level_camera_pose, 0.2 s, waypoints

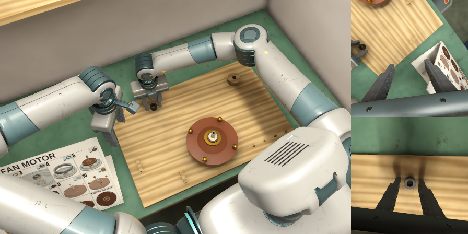R -118 1091 610, 0 100 0, 96 0 28, 43. L -201 872 399, 0 100 0, -17 0 -98, 72. Base. Camera 1128, -2 89 45, 100 3 0
R470773403500600500596500528043 L450718350500600500483500402072 B500500500

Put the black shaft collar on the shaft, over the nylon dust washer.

R470774403500600500596500528043
